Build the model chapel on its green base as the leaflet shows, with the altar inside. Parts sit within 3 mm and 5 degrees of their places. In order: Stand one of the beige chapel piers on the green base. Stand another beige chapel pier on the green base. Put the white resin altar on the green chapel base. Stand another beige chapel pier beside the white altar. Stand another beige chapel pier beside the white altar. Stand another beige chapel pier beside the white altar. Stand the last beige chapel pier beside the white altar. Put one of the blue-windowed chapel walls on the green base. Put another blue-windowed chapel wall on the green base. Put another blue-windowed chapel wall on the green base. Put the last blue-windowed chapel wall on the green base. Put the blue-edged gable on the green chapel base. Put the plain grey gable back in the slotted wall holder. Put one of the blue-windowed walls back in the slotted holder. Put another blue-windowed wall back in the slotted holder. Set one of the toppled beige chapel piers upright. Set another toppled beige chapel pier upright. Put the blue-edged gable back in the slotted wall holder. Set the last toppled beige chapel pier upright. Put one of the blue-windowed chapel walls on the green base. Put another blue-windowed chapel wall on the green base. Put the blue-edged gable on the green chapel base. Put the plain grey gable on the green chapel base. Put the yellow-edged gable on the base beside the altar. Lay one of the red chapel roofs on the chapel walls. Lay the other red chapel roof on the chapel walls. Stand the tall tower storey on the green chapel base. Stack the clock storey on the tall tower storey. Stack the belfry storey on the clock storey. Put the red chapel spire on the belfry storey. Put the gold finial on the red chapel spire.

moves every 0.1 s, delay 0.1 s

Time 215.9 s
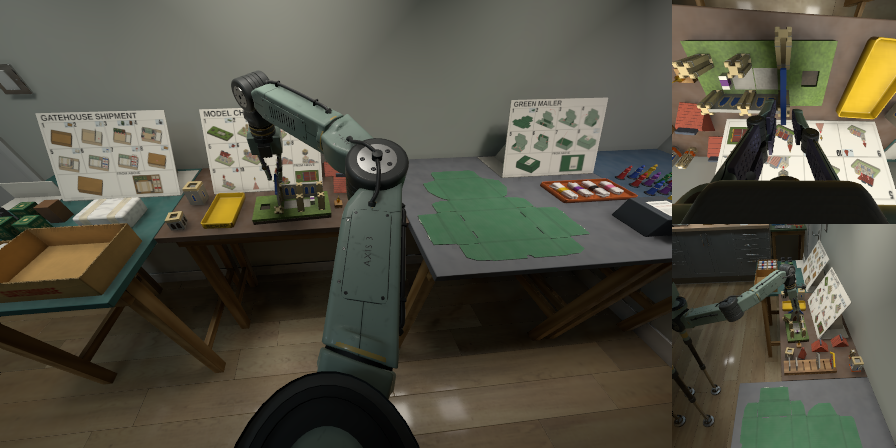C543 R452592405497598521401500487020e516549328 E495543

R500511502
R500506501
hold
hold
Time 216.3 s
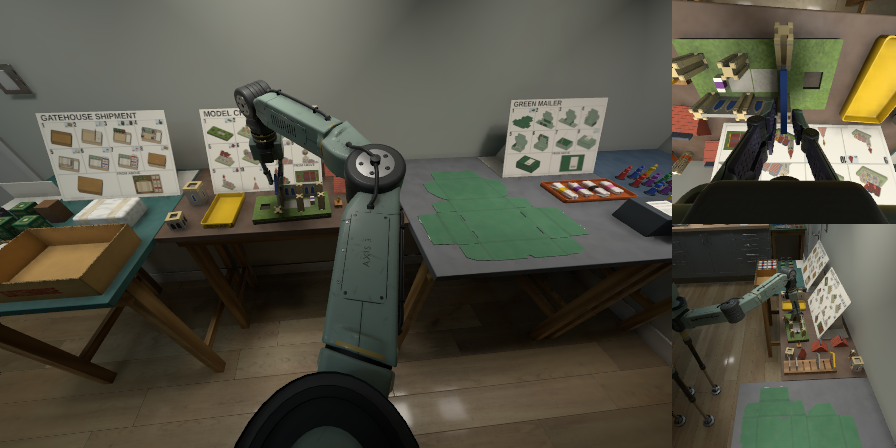C543 R452596406497598521401500487020e516551329 E495543

R500500500500500500480
hold
hold
hold
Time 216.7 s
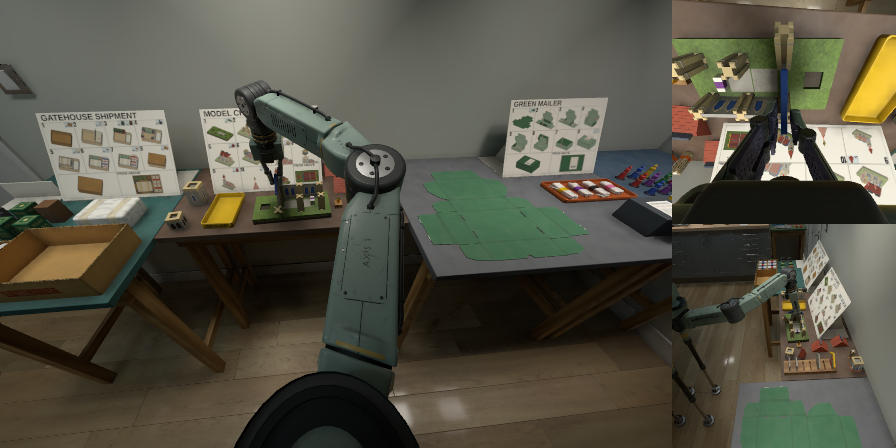C543 R452596406497598521401500487012e516552329 E495543

hold
hold
hold
hold
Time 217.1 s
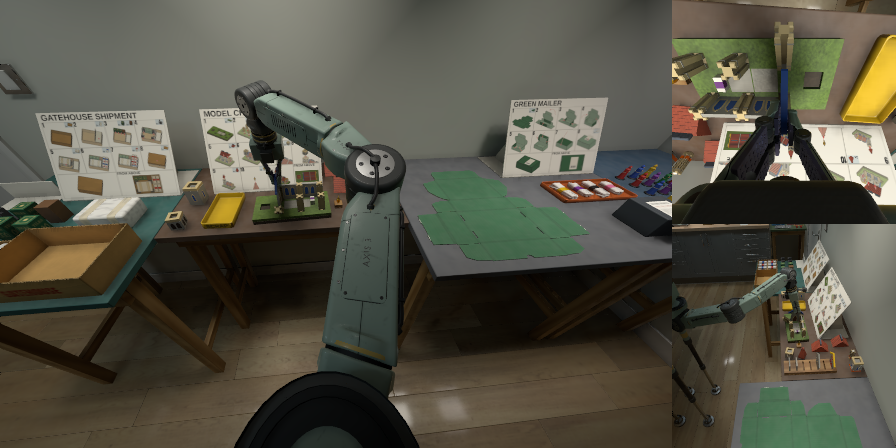C543 R452596406497598521401500487006e516552329 E495543

hold
R499499500
hold
R500498500
hold
R500498500
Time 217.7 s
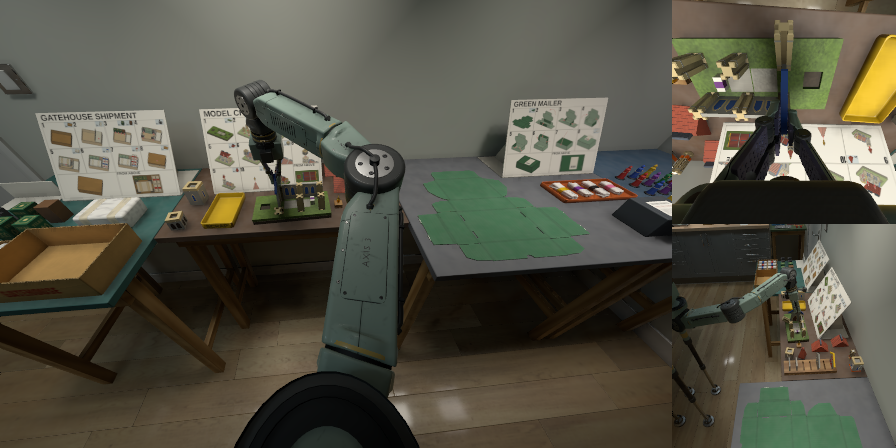C543 R452596406497598521401500487006e516551329 E495543

hold
R500499500
R500499500
R500498500
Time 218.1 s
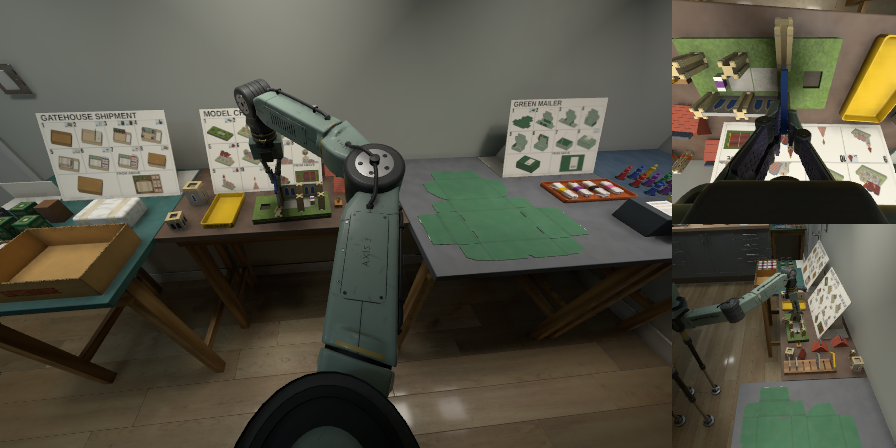C543 R452596406497598521401500487006e516551329 E495543

Re500496498
hold
R500499499
R500499500
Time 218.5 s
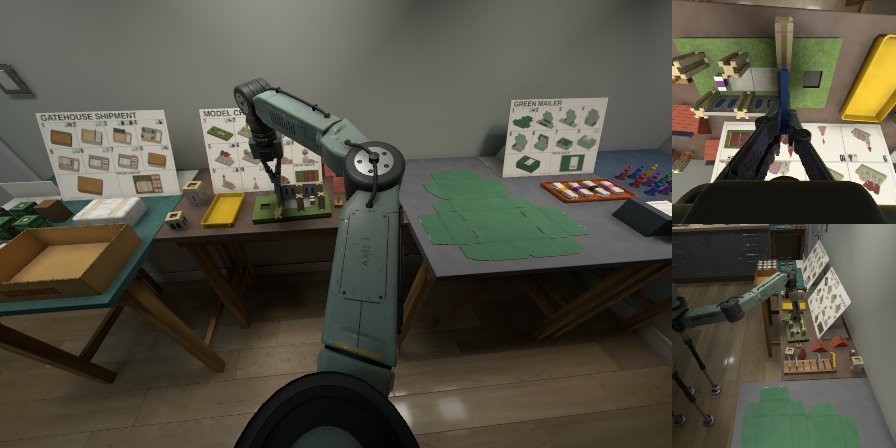C543 R452595406497598521401500487006e516550328 E495543

R500499500
R500499500
hold
hold
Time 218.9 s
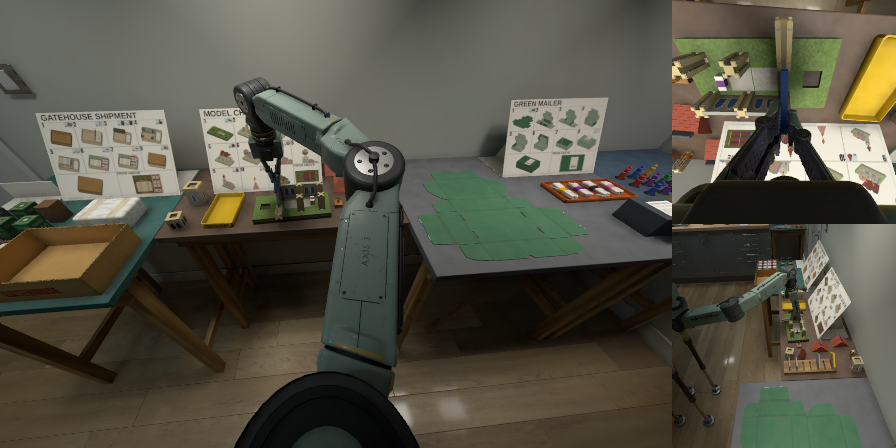C543 R452595406497598521401500487006e516550328 E495543

hold
hold
R500499500
hold
hold
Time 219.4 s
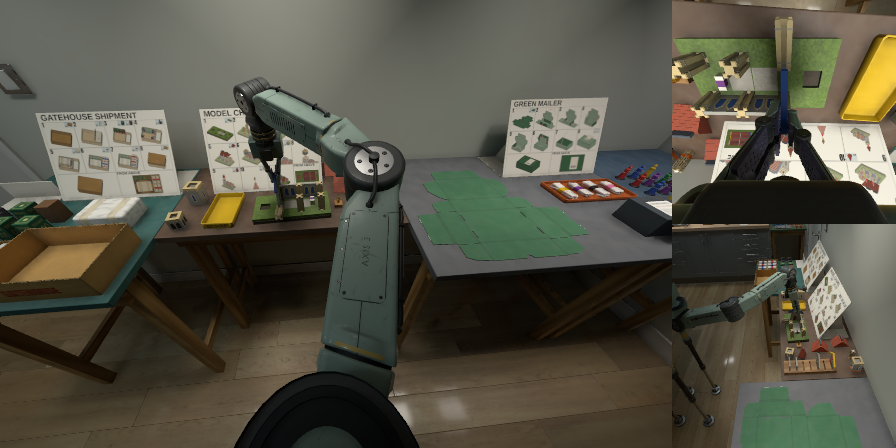C543 R452595406497598521401500487006e516550328 E495543

R500499500
R500498500
hold
hold
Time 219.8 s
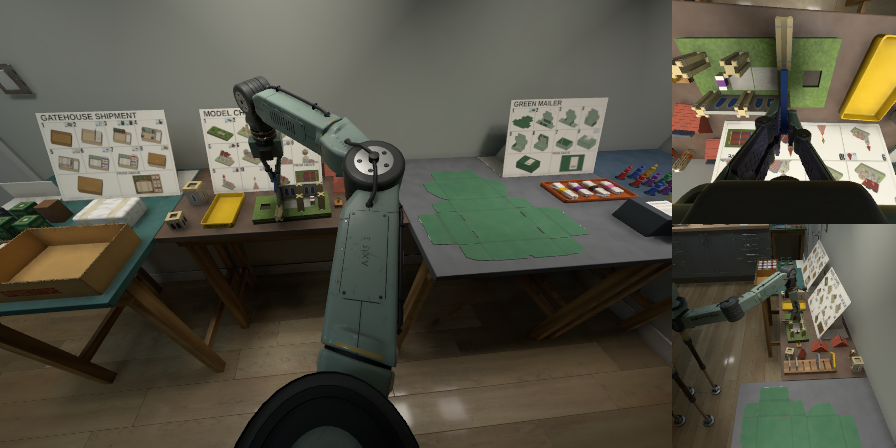C543 R452594406497598521401500487006e515550328 E495543

R500499500
hold
R500498500
hold
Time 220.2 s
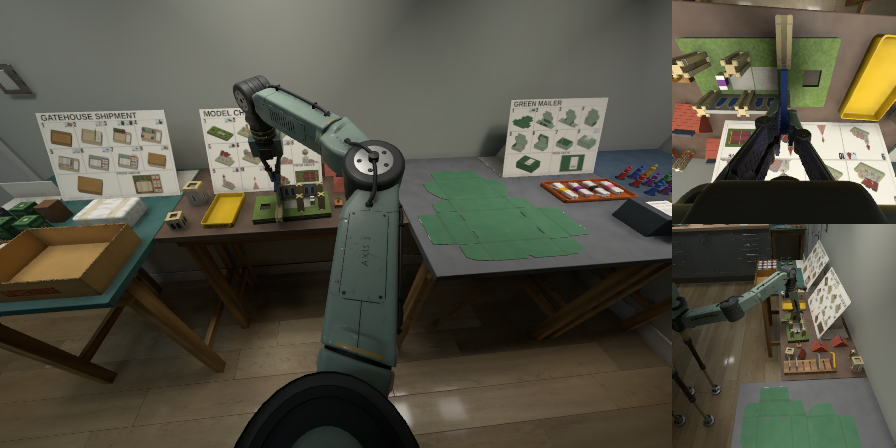C543 R452594406497598521401500487006e515550328 E495543

R500498500
hold
R500498500
hold
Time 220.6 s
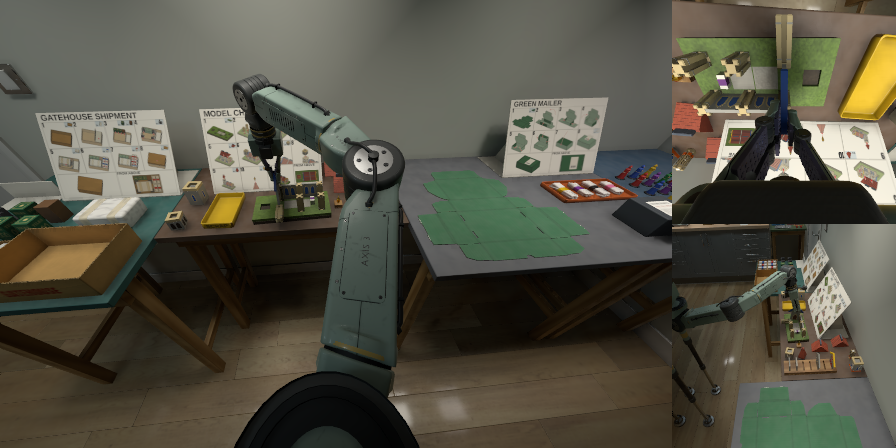C543 R452593406497598521401500487006e515550328 E495543

hold
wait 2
R500494500
R500488499
R500482499
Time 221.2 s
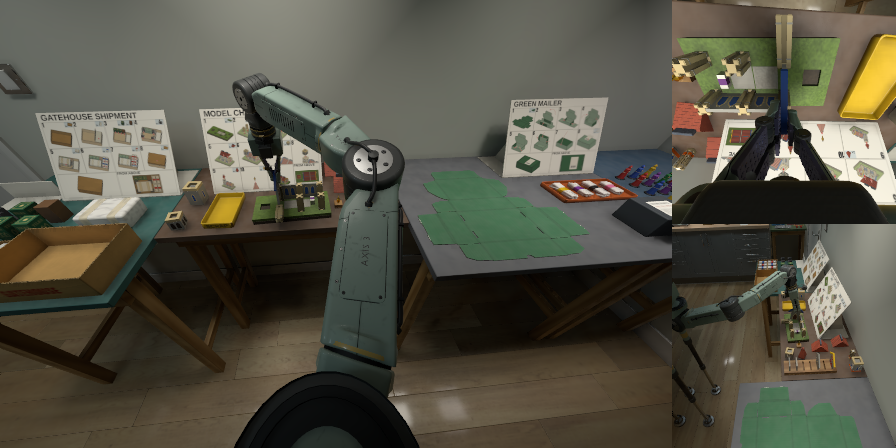C543 R452592406497598521401500487006e515549328 E495543

R500478498
R501473497e494486495
R503469497500501500500e495484493
R511476499501506500500
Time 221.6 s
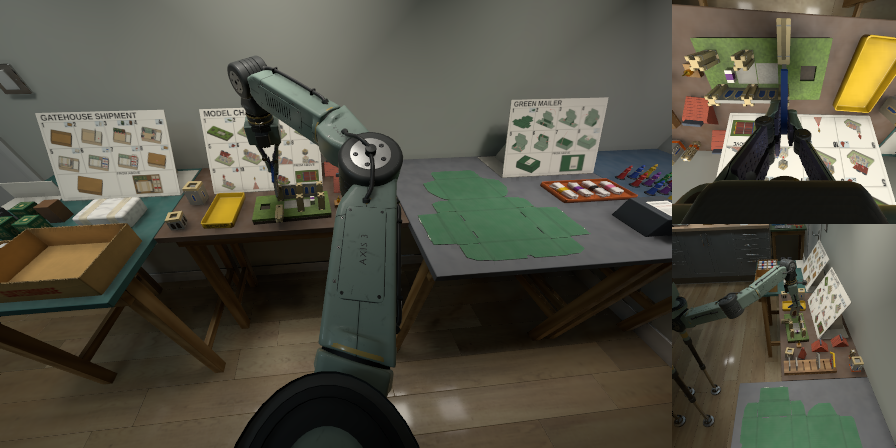C543 R452583405497598521401500487006e513545327 E495543

R520486501501511499500e507497497
R529494503501516498500e512503499
R533497504501519498500e513502498
R534498505502520498500e514497495
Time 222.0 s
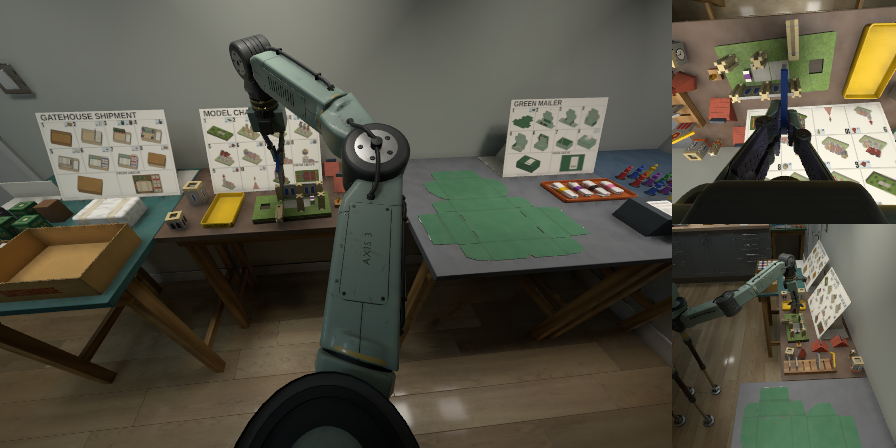C543 R460576405501597522400501501006e515543325 E495543

R534499505502520498500e512496495
R535498505502520499500e512496495
R535498504502520499500e511496495
R535498504502519498500e510496495
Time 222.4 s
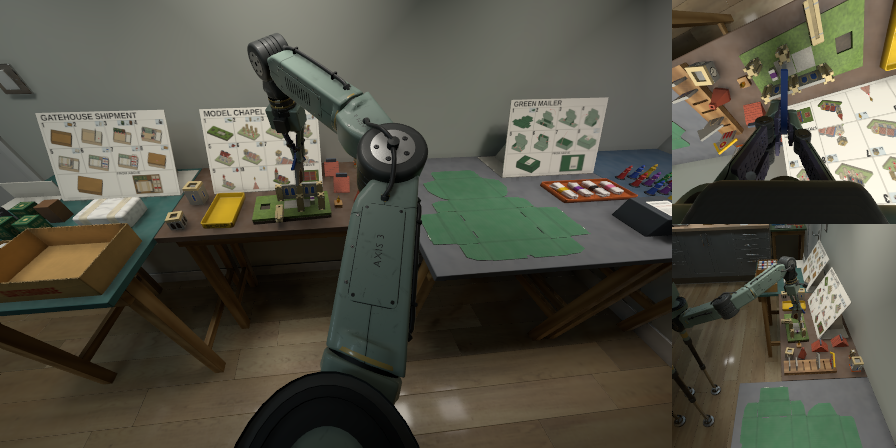C543 R474575407510597523404503530006e521542324 E495543

R534499504502519498500e507497498
R534499505502520498500e506498497
R534499505502520498500e505498497
R536500504502519498500e506499498
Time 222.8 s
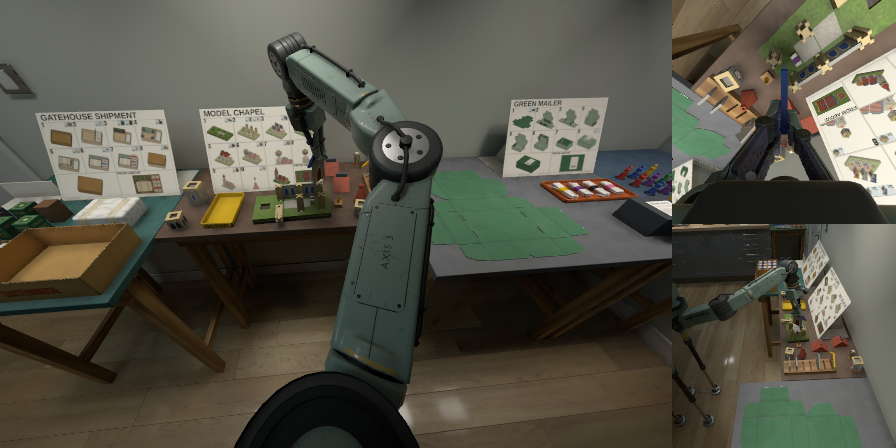C543 R489575409519596522417503555006e525541322 E495543

R539501504502519498500e507500498
R540502505502519499500e506501499
R541503505502520499500e505502500
R542504505502520498500e503504501
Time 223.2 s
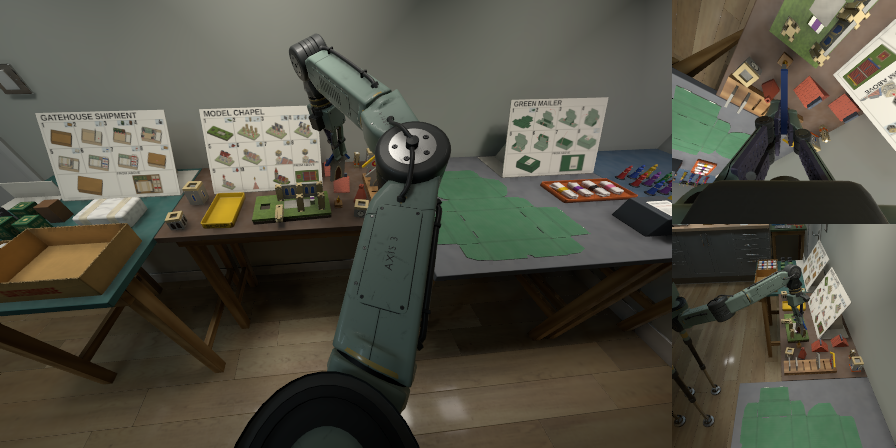C543 R504575410526595518435503576006e527541321 E495543

R543505505502520498500e502505503
R542504505502520498500e499505503
R542504505502520498500e497506504
R541505505502519498500e495508506
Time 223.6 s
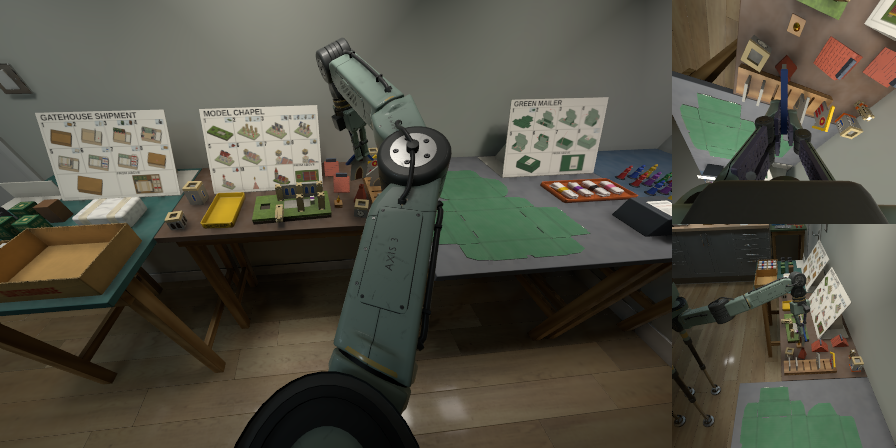C543 R522577412532594512460502592006e528542321 E495543

R541506505502519498500e492509508
R534510504502517498500
R524514503501512498500
R514520502501507499500
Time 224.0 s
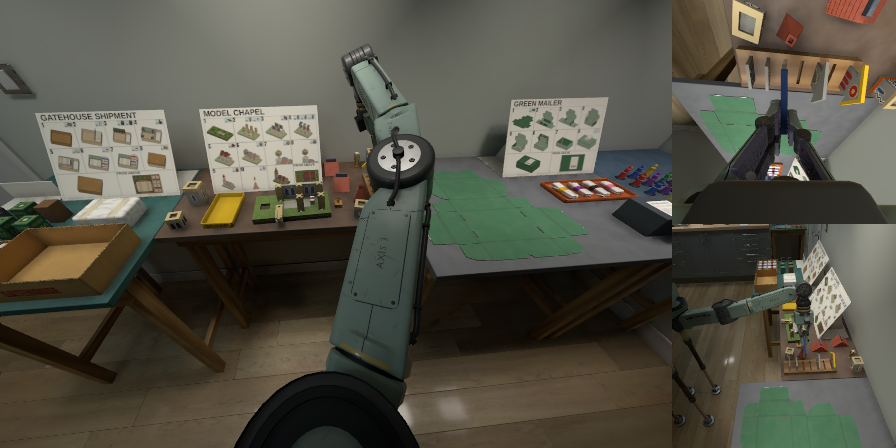C543 R538580414536593505485500599006e525546324 E495543

R506523502
R502521501
R501515500
R500510499
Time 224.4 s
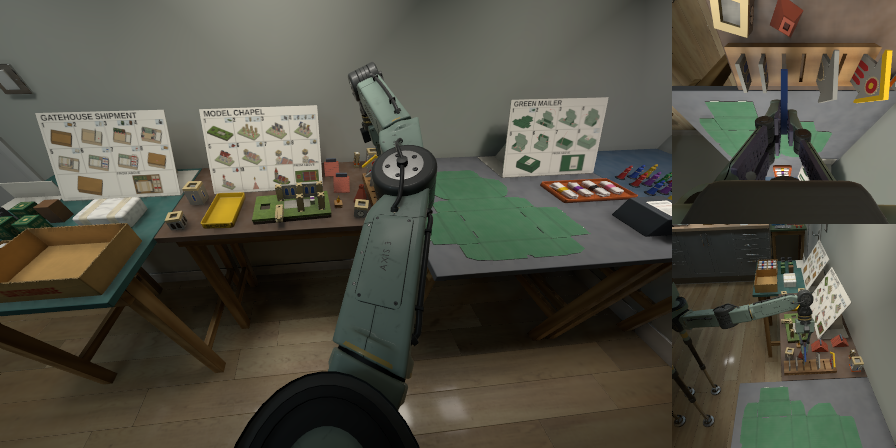C543 R542589415538593503492500600006e528551325 E495543

R500507500
R500504500
R499502500
R500501500
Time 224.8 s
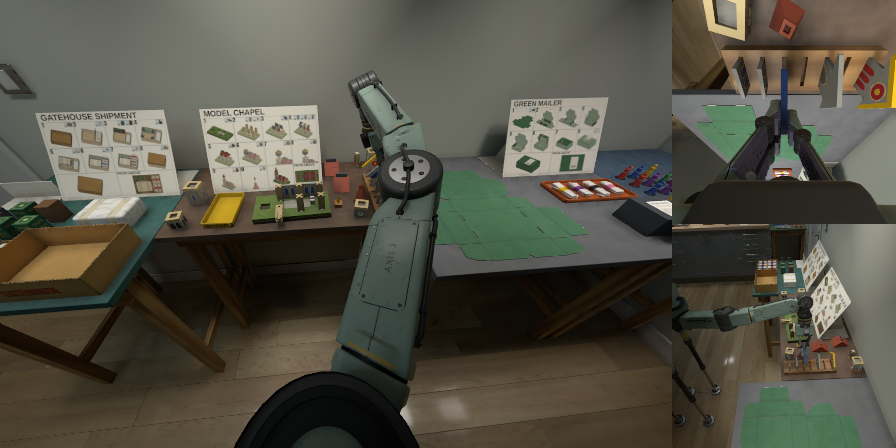C543 R542592415538593503492500600006e530552325 E495543

R500501500
hold
hold
hold
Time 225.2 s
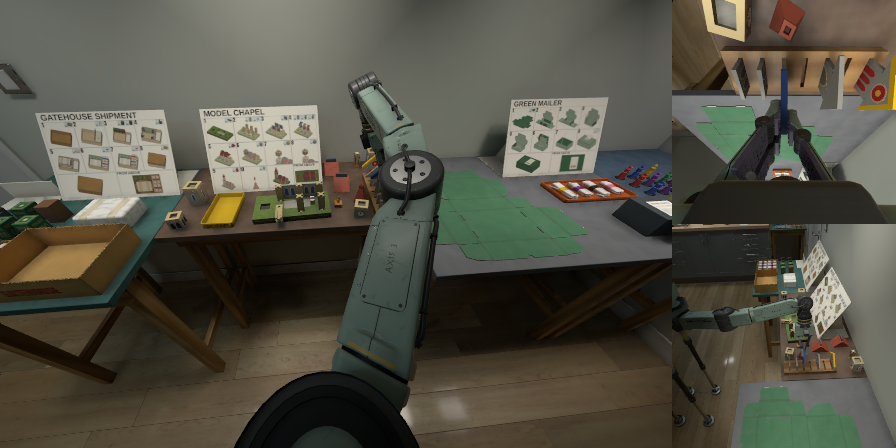C543 R542593415537593503492500600006e531552324 E495543

R500503500
R500507500
R500510500499500499500
R500511500
R499509500
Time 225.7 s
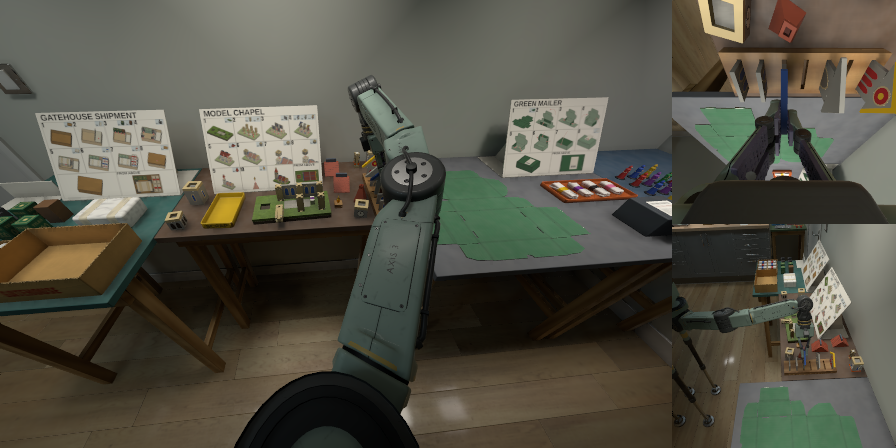C543 R542595415538592503492500600006e531553325 E495543

R500507500
R500504500
R501505500
R500506500e501499499
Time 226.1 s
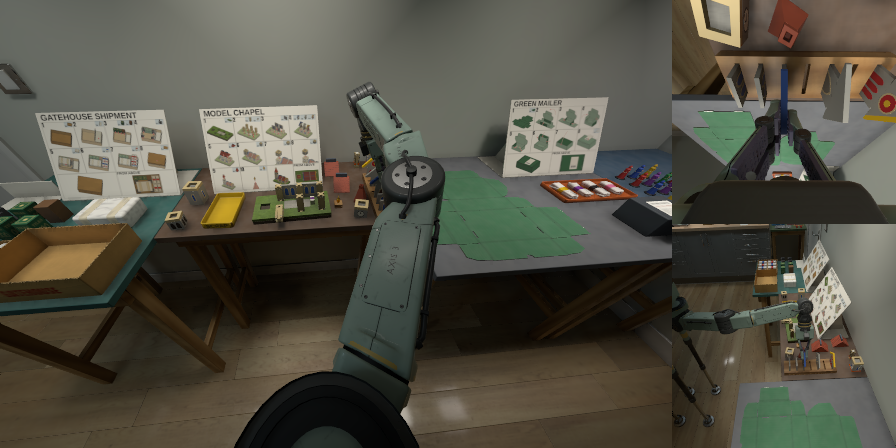C543 R542598415538592503492501600006e532555325 E495543

R500508500
R500507500
R500507500
R500504500
